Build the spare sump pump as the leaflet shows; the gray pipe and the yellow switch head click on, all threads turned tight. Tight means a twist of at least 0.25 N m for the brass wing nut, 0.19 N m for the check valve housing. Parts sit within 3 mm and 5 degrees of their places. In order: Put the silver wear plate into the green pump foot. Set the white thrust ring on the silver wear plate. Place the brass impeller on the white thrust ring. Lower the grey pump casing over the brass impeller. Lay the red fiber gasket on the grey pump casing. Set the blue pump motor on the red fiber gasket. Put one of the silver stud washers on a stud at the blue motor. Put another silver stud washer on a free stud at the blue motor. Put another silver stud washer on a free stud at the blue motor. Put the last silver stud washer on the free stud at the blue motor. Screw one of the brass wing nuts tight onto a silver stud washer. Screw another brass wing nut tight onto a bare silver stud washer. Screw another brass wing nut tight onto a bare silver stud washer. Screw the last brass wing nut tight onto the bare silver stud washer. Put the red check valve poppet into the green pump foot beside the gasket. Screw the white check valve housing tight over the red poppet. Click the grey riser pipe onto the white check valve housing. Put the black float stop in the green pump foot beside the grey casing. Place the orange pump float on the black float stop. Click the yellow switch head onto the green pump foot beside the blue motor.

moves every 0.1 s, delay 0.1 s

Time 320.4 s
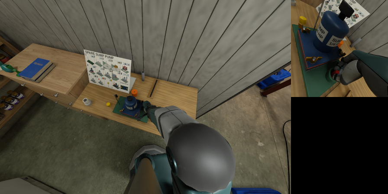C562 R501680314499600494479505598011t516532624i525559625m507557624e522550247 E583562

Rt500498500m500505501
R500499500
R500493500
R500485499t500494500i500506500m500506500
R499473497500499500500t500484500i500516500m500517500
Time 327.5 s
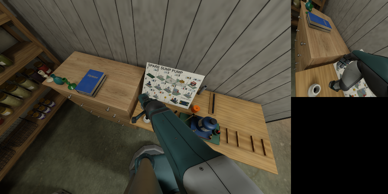C562 R497636304500600500471500596055t515512624i524582625m507583626e530531209 E583562

R501500500
hold
hold
hold
R502507499
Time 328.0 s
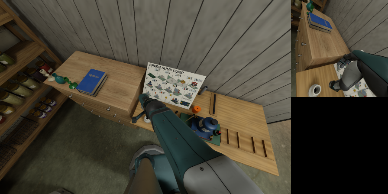C562 R497636304500600500471500596055t515512624i524582625m507583626e530531209 E583562

R504516498500501500500
R507528496
R509538495500502500500
R511546495500502500500
R510550495500502500500
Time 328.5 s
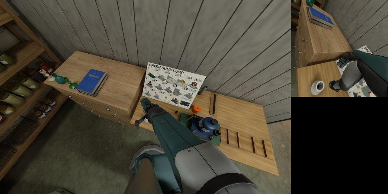C562 R500649302500600500473500596055t515512624i524582625m507583626e529533215 E583562

R509549495
R507543496500501500500
R506533497500501500500
R504523499
R502511499
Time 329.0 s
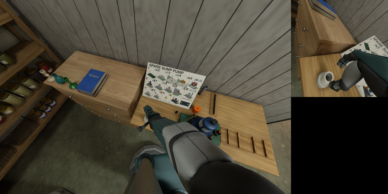C562 R504670300500600500475500597055t515512624i524582625m507583626e525540232 E583562

hold
R500500500
hold
R500501500
R500506500
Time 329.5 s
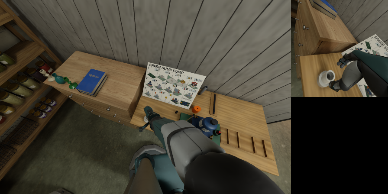C562 R504672300500600500475500597055t515512624i524582625m507583626e525541235 E583562

R500513500
R500521501
R499524501
R500522500
R500518499
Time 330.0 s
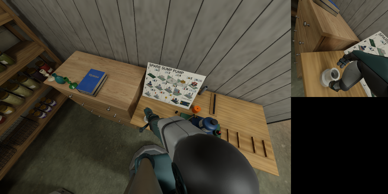C562 R504681301500600500475501597055t515512624i524582625m507583626e523546241 E583562

R500510499
hold
R500500500
Rt500506500i500495500m500495500
hold
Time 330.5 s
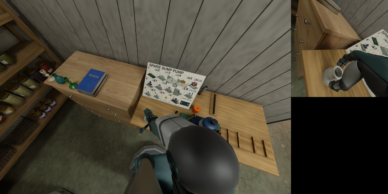C562 R504685301500600500475500597055t515512624i524582625m507582626e522549245 E583562

Ri500495500m500495500
Rt500504500i500495500m500494500
Ri500495500m500494500
Rt499503500i500495500m500494500
Rt499504500i500495500m500494500
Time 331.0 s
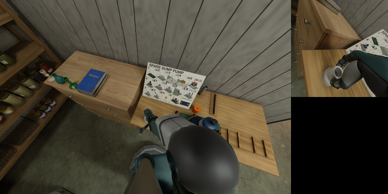C562 R504685301500600500475500597039t516519624i524573625m507573626e522549245 E583562

Rt500504500i500495500m500494500
Rt501500500i500499500m500499499
Rt501510498i499496499m499495498
Rt501520495i499492497m499491496
Rt502527493i499488497m499488496
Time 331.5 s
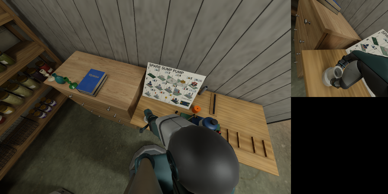C562 R504685301500600500475500597034t516520624i523570625m506569625e522549245 E583562

Rm500488496
Ri498487497m500487496
hold
Rt501522494i498488497m500489496
Rt501518496i499491498m500491497
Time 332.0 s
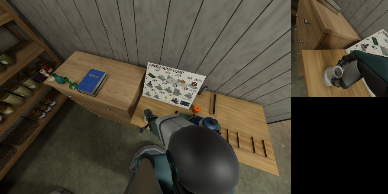C562 R504685301500600500475500597032t515522624i524570625m506569625e522549245 E583562

R500498500
R501492499
R504483499500501500500
R511472497500503500500
R519462496500505500500
R526456495500506500500t501521495i499490498m500490497
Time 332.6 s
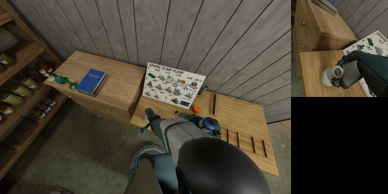C562 R507677300500600500478500598033t515521624i524570625m507569625e524545240 E583562

R529452494500507500500t501524494i499488497m499489496
R529452494500507500500t501526492i498487496m499488495
R529451494500507500500
R530451494500508500500t503526493i498487497
R532452494500508500500
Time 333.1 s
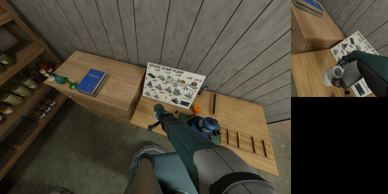C562 R521652297500600500490500600032t514522624i524569625m506569625e533533215 E583562

R535454494499509499500
R539458494499510499500
R545464494500512500500
R550471495500514500500
R554480495500515500500
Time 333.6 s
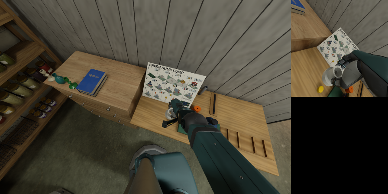C562 R539631294499600500509500600032t515522624i524569625m506568625e535529193 E583562

R556487495500515499500
R555494495500514499500
R553497494499514499500
R555500492499514499500
R558500491500515499500
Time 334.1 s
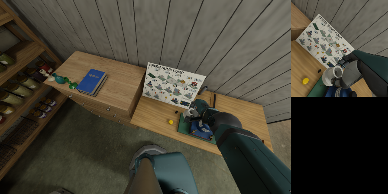C562 R565626291499600500533501594032t515522624i524569625m506568625e534529190 E583562

R560500489500515499500
R560500487500515499500
R560500486500515499500
R560501485500514499500
R560501483500514499500
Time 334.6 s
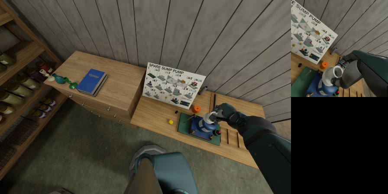C562 R593626286499600500557500582032t515522624i524569625m506568625e537529196 E583562

R559502482500513499500
R557506481500513499500
R555513481500512500500
R549526483500510500500
R540538486500508499500
